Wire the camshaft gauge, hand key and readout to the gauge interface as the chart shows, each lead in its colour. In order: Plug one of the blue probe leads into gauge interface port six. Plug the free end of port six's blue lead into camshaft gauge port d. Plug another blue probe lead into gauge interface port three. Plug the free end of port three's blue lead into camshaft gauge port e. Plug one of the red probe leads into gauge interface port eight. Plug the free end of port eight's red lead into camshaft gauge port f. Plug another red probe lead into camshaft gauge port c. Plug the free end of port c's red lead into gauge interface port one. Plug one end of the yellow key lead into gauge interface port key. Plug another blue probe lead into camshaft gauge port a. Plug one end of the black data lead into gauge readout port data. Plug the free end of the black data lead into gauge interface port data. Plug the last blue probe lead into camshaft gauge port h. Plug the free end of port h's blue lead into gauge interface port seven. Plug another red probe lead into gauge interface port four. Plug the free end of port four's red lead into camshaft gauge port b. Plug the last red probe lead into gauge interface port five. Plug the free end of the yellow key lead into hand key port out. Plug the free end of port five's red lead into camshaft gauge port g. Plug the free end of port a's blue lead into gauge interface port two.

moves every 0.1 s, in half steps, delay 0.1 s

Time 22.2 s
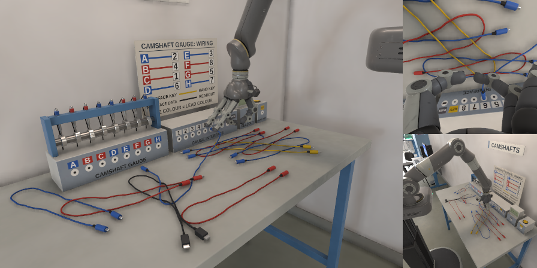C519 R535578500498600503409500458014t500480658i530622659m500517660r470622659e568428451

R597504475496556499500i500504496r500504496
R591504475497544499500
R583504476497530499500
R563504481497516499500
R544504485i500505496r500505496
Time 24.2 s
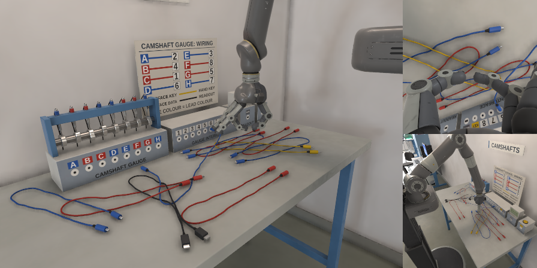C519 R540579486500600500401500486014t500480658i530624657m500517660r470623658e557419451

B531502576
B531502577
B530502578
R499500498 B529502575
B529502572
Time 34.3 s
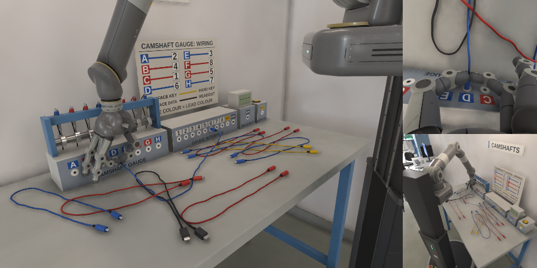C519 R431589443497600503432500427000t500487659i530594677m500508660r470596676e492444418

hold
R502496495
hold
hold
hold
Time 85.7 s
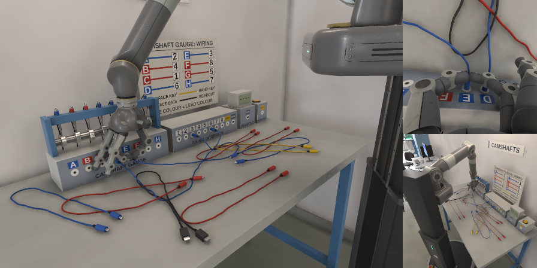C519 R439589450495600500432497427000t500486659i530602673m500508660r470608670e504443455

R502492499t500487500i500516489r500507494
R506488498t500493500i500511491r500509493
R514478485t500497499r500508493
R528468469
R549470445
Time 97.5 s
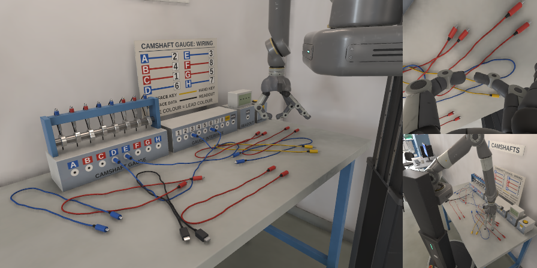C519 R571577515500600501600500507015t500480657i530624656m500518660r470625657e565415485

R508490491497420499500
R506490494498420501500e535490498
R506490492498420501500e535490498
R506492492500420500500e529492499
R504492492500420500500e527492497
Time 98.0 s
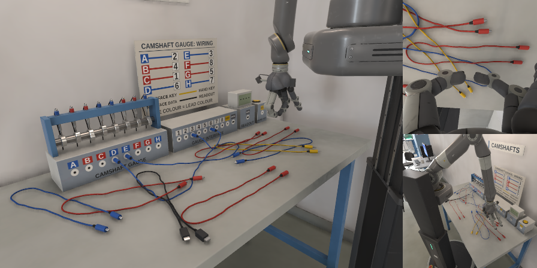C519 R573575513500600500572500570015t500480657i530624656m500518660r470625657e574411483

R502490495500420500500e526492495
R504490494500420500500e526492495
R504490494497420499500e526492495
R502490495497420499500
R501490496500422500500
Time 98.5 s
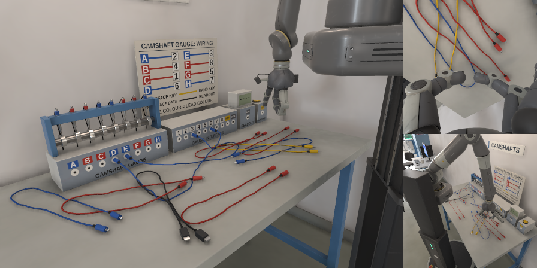C519 R574572511501600500493500600015t500480657i530624656m500518660r470625657e581409482

R502490493500422500500
R501488496500420500500
R499488496498420501500
R499488496498420501500
R496486499500420500500
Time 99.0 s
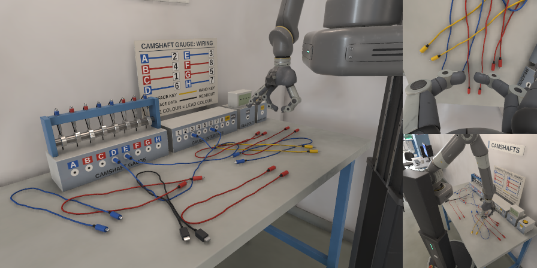C519 R574569509500600500425500566015t500480657i530624656m500518660r470625657e588406480

R487490505500424500500
R469516519500442500500
R453544535500462500500
R448560545499482498500
R450564545
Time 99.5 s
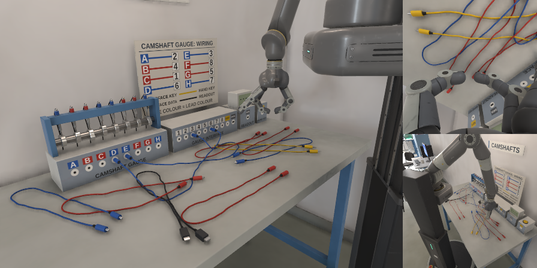C519 R566573515500600500401500517015t500480657i530624656m500518660r470625657e590411484

R463554534
R474538524
R487518513503500501500
hold
R500500500
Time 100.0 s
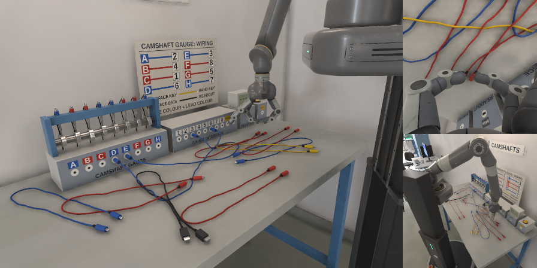C519 R558584522501600500401501516015t500480657i530624656m500518660r470625657e583424493

hold
R499504503500498500500t500496500m500504500
R493522515500480500500t500493500m500507500
R484540527500460500500
R483550529500452500500
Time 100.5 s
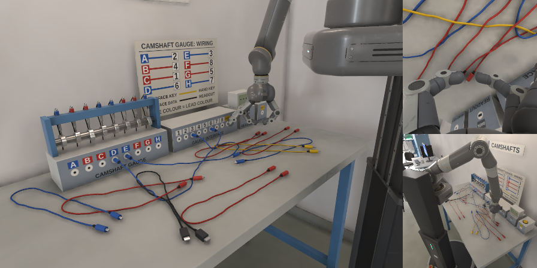C519 R557587524501600500400501505023t500476657i530624656m500522660r470625657e583426494

R486548526500456500500e513556525
R491540518500470500500e510544518
R497530510501486502500
R497522503
R498514501502500499500
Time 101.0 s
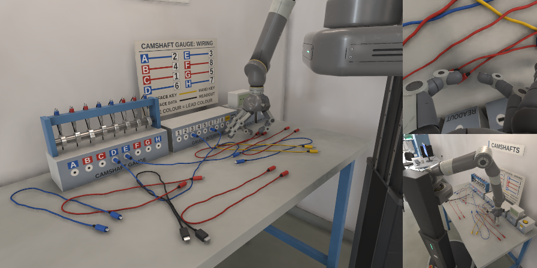C519 R554598529500600499403500477028t500473657i530624656m500525660r470625657e585440500

R499510498t500499501
Rt500499502
Rt500498503
Rt500498504
R502504495t500498503m500499500
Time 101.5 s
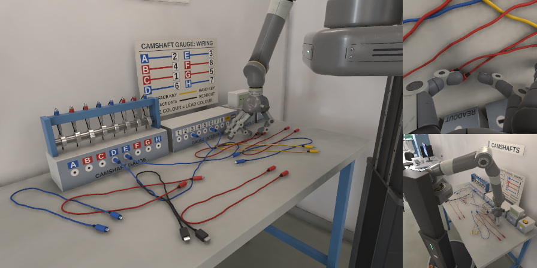C519 R554599529501600500403501477027t500475656i530624656m500525660r470625657e583440500

R507488489499500503500t500500501i500499501m500496498r500499501
R515468482t500502500i500497503m500493497r500495504
R524442477t500500501i500501500m500500501r500500499
R526424470501504502500t500500501m500502502r500502498
R528418469499520504500i500501499
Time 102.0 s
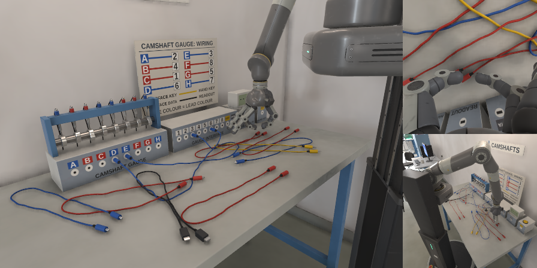C519 R558590525500600501403500477023t500475658i530625657m500521659r470622659e586433497

R533426474497538510500
R545456489497540510500m500501500
R549488507498532507500
R532520531498518505500
R510538549
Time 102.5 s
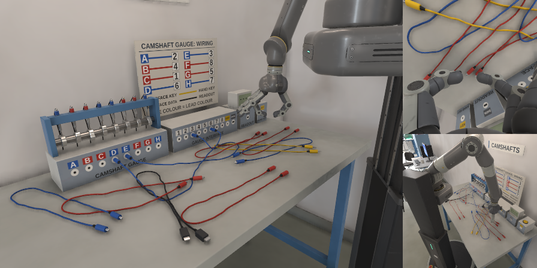C519 R568578523494600501400494505026t500475658i530624657m500523660r470625657e598419489

R497534547
R493522536
R496510518
hold
hold
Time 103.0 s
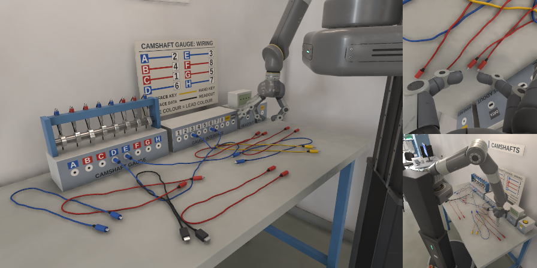C519 R568584532493600500400493506026t500475658i530624657m500523660r470625657e602429494

hold
R484522491
R471544484500498500500
R467552484500496500500
R475546488502496499500
R486536490e477528514
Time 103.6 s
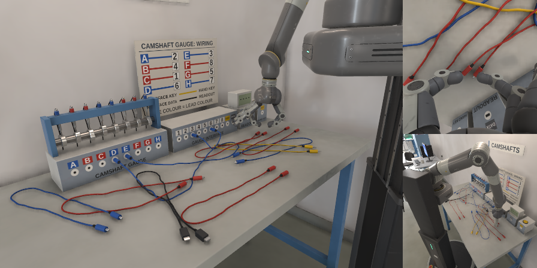C519 R564591530493600500400493505026t500475658i530625657m500523660r470625657e596434497

R494528494e489522510
R496522499
R498516501
hold
hold
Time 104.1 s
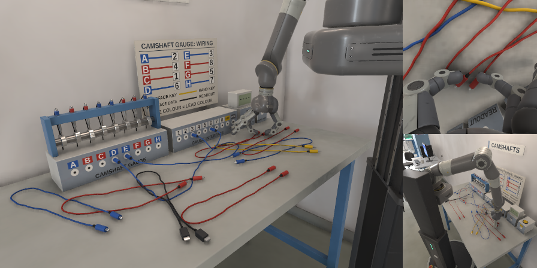C519 R560600528493600500400493504025t500475658i530625657m500523660r470625657e592440500

R502502499
hold
R500502500m500501501
R504502499t500505500m500496501
R507504496
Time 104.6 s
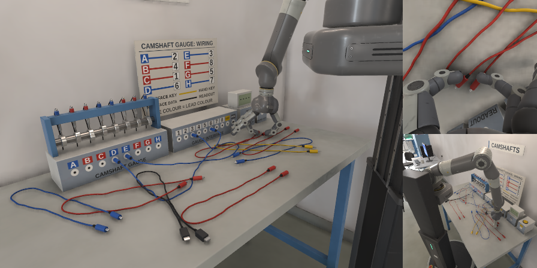C519 R561600528493600501400493504025t500474658i530625657m500523660r470625657e592440500

R511504494t500505500m500495501
R509502495t500504500m500495500
R507498496m500494500
R504498499t500503500m500494500
Rt500504499m500494499
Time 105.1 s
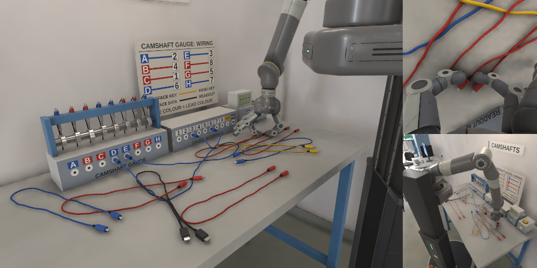C519 R563600527493600501400493504013t500480658i530625657m500516661r470625657e593440499

R500500500t500504499m500494499
Rt500504499m500494499
R500500500t500504500m500495500
Rt500499500m500495500
R500498500m500495500
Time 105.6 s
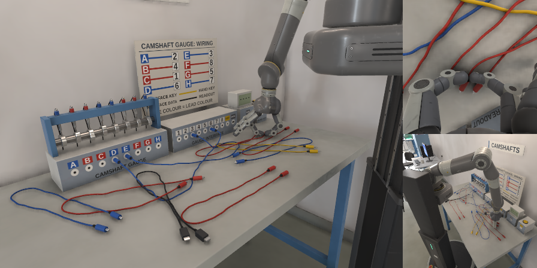C519 R563600527493600501400493504002t500485658i530625657m500509660r470625657e593440499

R499494498t500501499m500498498
R499488498t500505498i500496503m500496497r500496503
R504482494i500493506m500496497r500493506
R514474485i500492506r500493506
R521470476i500492506r500492506
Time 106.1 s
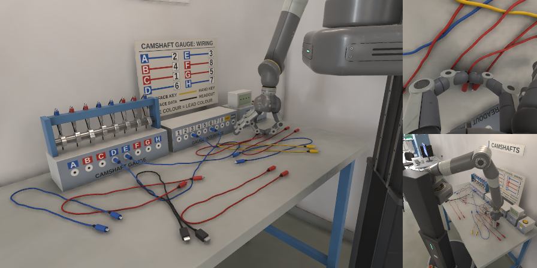C519 R563598527493600501400493504000t500485658i530622659m500506660r470622659e594437499

R523470475t500504498i500492506m500495497r500492506
R518478479i500492505r500492506
Ri500492505m500494497r500492505
Ri500492505r500492505
Rt500505498i500493504r500492505
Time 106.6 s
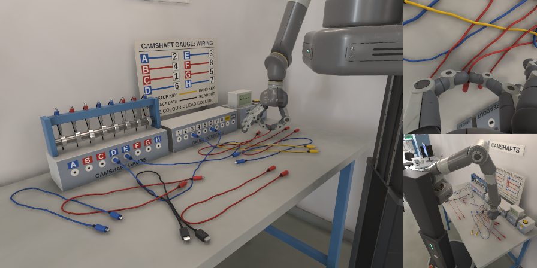C519 R568592521493600501400493504000t500486658i530609668m500506660r470610669e596430495

Ri500493504r500492505
Ri500493504m500493496r500493504
Rt500505497i500494503r500496502
Ri500494503m500492496
Rr500498500
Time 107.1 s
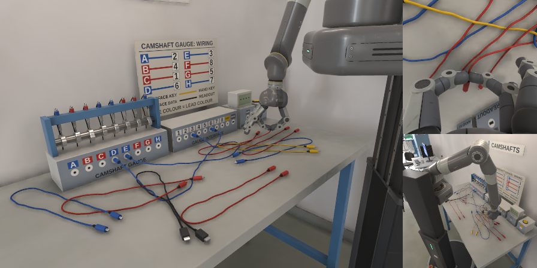C519 R568592521493600501400493504000t500486658i530599674m500506660r470599675e596430495

Rt500506497m500492495
R500500500m500491495r500497501
R494506506
R487514513
R484518514
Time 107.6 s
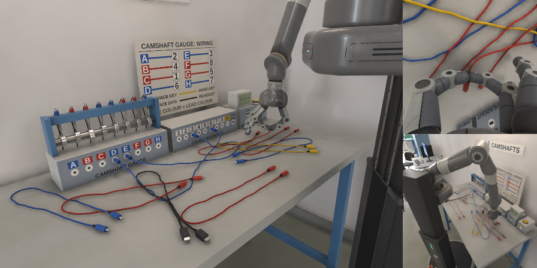C519 R567592522493600501400493504000t500486658i530595676m500506660r470595676e596431496

R482520515t500507496m500490494
R484518516
R484518516
R484516516
R486516513
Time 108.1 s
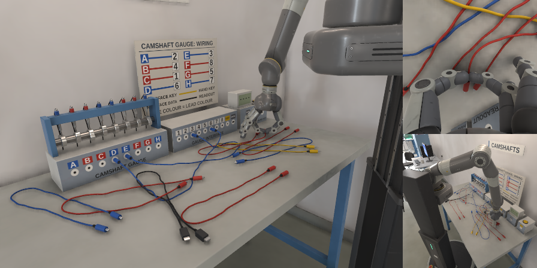C519 R563597526493600500400493504000t500486658i530595676m500506660r470595676e593437498

R490510508m500489494
Rt500508495m500489493
R500504500m500488492
hold
Rm500488493
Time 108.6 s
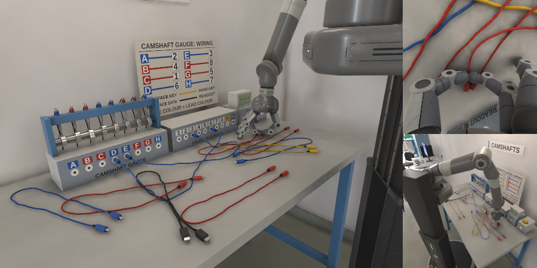C519 R561599528492600501400492504000t500486658i530595676m500506660r470595676e593440499

R500502500t500503496i500506497m500495495r500506497
R500500500t500494500i500519490m500508498r500513493
Rt500488501i500520489m500517500r500521488
R499496498t500486502i500516489m500519501r500522486
R500490500t500491500i500511491m500512501r500515488
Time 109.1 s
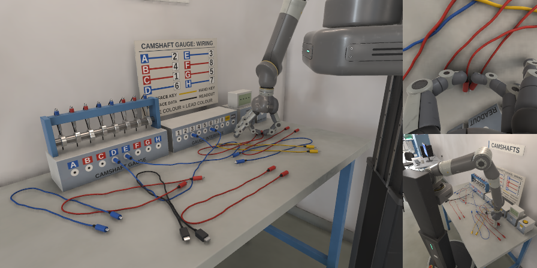C519 R561599528493600501400493504013t500480658i530613666m500516659r470613667e593440499

R502482499i500510492r500508493
R503466497
R508450491r500503497
R519440476500510500500r500505496
R531440466499524498500
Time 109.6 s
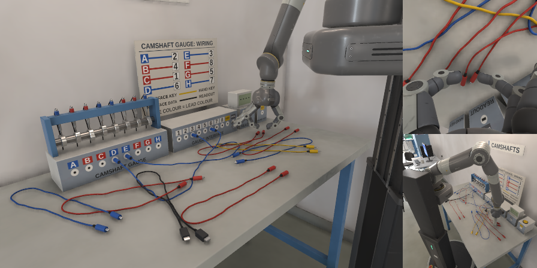C519 R562590527493600501400493505028t500473658i530625657m500524660r470620661e594433497

R524460473497548499500
R510482486498568501500r500504496
R504494494497578499500
R503494497499578498500
R501494496499578498500r500504496
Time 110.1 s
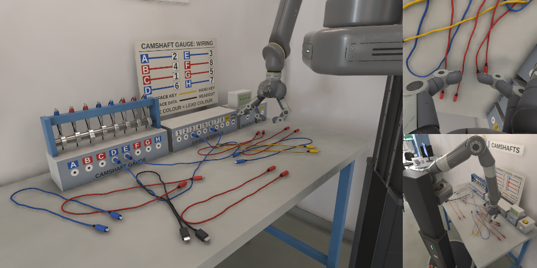C519 R566583522495600504418494558028t500473658i530625657m500524660r470622659e589421491

R501494497499578498500r500503497
R502496499499578498500
R502496499500578500500r500504496
R501494497498576501500
R501494497498576501500r500503497
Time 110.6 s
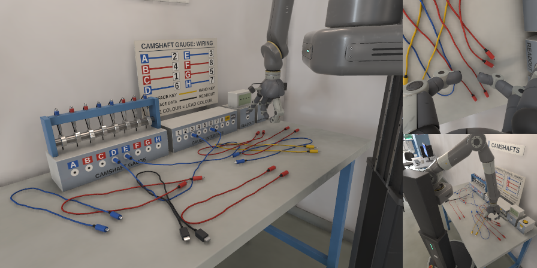C519 R567581522499600505481495598028t500473658i530625657m500524660r470621660e577418489

R502496499500578500500
R500496500500578500500
R499494498498576501500r500503497
R502494499498576501500
R502494499500578500500r500503497e477500493
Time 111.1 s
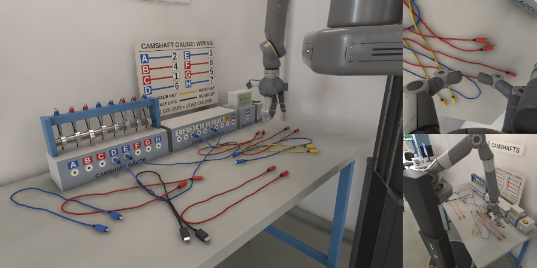C519 R567580521502600503553496585028t500473658i530625657m500524660r470620661e569417487

R500494500500578500500r500503497
R500494500498576501500r500503497
R500496500498576501500r500503497
R502496499500578500500r500503497
R502494499500578500500
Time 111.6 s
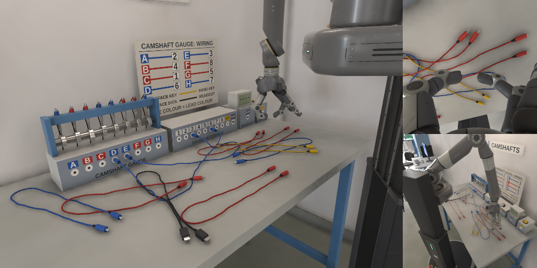C519 R568578521503600500597497525028t500473658i530625657m500524660r470617664e562417485

R500494500501576502500
R500496500501576502500
R502494499500578500500r500506495
R502494499500578500500
R500494500502576499500e476502491
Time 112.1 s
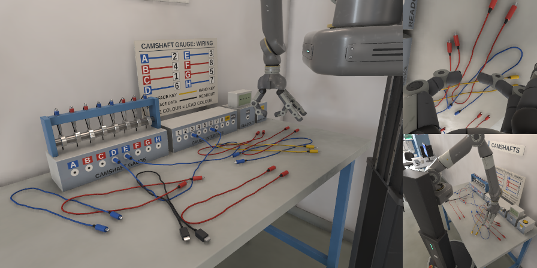C519 R568577521501600499587498451028t500473658i530625657m500524660r470617664e554418483

R503492501502576499500r500505496
R501490504503578501500r500505496
R495492510503572501500r500505496
R483516529500546500500r500504496
R472542548500518500500
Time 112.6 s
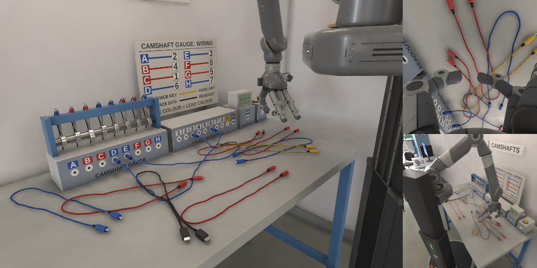C519 R567575523500600500535500406028t500473658i530625657m500524660r470622659e546419480

R472548543500504500500
R480536528
R489518512
hold
hold
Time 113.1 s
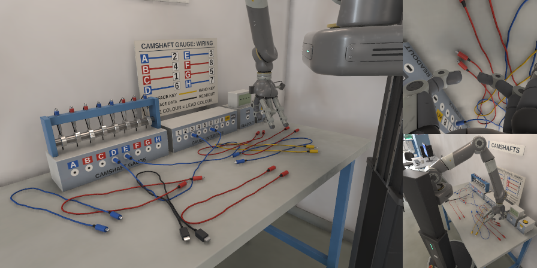C519 R562584531500600500531500405028t500473658i530625657m500524660r470624657e540431484

hold
R507520514500476500500
R513540527500450500500
R517550530500442500500
R514548529500446500500
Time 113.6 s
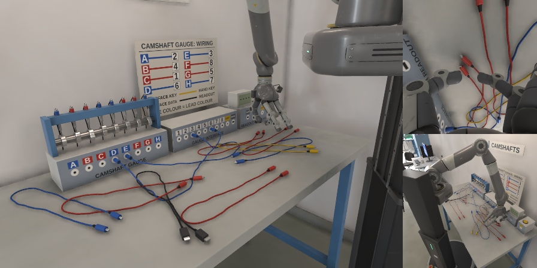C519 R564590535500600500553500415028t500473658i530625657m500524660r470624657e543435488

R508540518500462500500
R503532509503478501500
R501524504503490501500
R503516501
R500508500
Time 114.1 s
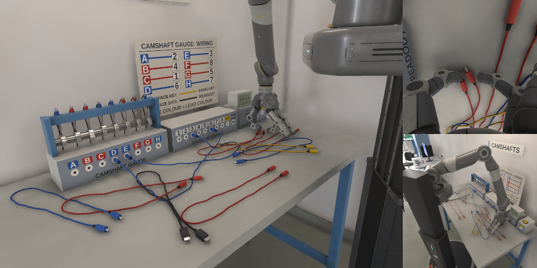C519 R566599539500600500573500432028t500473658i530625657m500524660r470624657e549443494

hold
R500500500
hold
Rt500504500m500496500
Rt500505500
R500500500t500505500m500496500
Rt500504500m500496500
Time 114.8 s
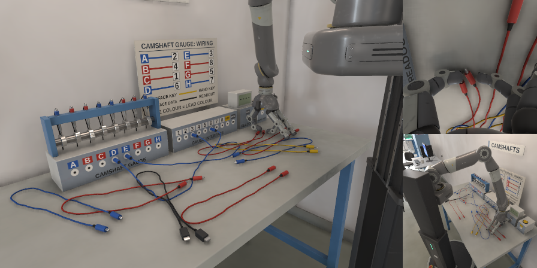C519 R566600539500600500573500432023t500476658i530625657m500522660r470624657e550444494

Rt500503500m500496500
Rt500503500m500496501
Rt500503500m500496501
Rt500504500m500495500
Rt500504500m500494500
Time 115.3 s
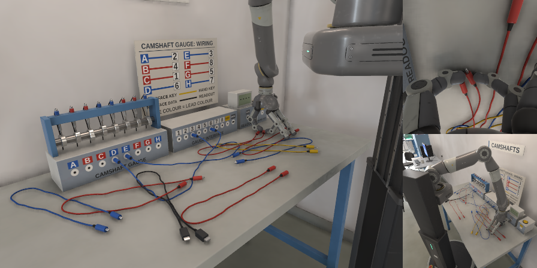C519 R566600539500600500573500432014t500480658i530625657m500517660r470624657e550444494

Rt500501499m500496498
Rt500502497i500497502m500494496r500496504
R500502500t500504497i500495504m500493496r500494505
Ri500493505r500493506
Rt500504499i500493505m500494498r500495504
